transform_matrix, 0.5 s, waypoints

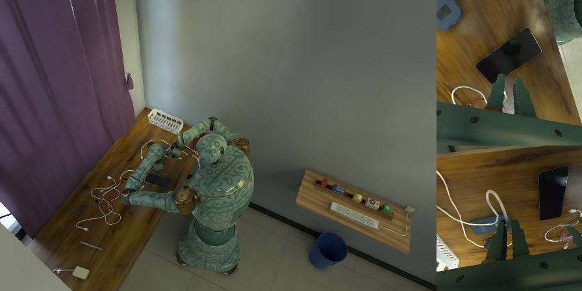R 431 -31 415, 26 12 -96, -40 91 0, 10. L 436 114 386, 0 0 -100, -91 42 0, 15. Base. Camera -386 821 2120, 31 -52 -80, -76 -64 12
right matrix: -0.877 -0.405 0.259 0.431 -0.387 0.914 0.118 -0.031 -0.285 0.004 -0.959 0.415; gripper: 0.010
left matrix: -0.416 -0.909 -0.001 0.436 -0.909 0.416 -0.001 0.114 0.002 0.001 -1.000 0.386; gripper: 0.015
base: 0.000 0.000 0.000

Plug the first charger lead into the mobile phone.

right matrix: -0.878 -0.404 0.255 0.433 -0.387 0.915 0.117 -0.030 -0.280 0.004 -0.960 0.413; gripper: 0.005
left matrix: -0.416 -0.909 -0.004 0.439 -0.909 0.416 -0.003 0.114 0.004 0.003 -1.000 0.385
base: -0.007 0.001 -0.014
